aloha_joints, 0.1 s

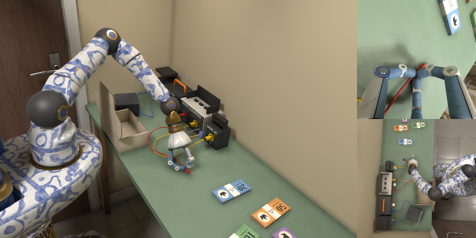R joints 161 -65 128 112 26 25 133, 402 -288 6, -20 -53 -82, -95 -9 29, 5, tips 0 -10 132, 9 4 129, -10 6 132. Torso joints 542. Base. Camera -314 -730 745, 70 49 -52, 60 -80 6
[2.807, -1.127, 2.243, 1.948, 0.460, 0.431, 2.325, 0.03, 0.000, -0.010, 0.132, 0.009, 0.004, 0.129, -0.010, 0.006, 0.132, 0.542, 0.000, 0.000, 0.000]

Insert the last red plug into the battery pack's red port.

[2.793, -1.106, 2.220, 1.957, 0.452, 0.449, 2.316, 0.00, 0.000, -0.008, 0.130, 0.008, 0.004, 0.130, -0.006, 0.003, 0.129, 0.542, 0.000, 0.000, 0.000]
